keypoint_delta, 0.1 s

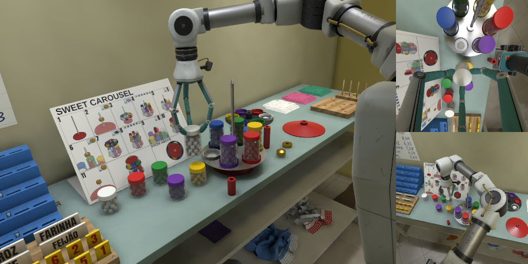R -40 350 811, -1 100 -1, 23 -1 -97, 43, tips 0 -26 199, 24 15 199, -25 15 199. Base. Camera 527, -3 41 91, 100 6 0

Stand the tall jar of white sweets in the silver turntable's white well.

R544499550505499485498500514t500516496i480488493m522486492 B500500500
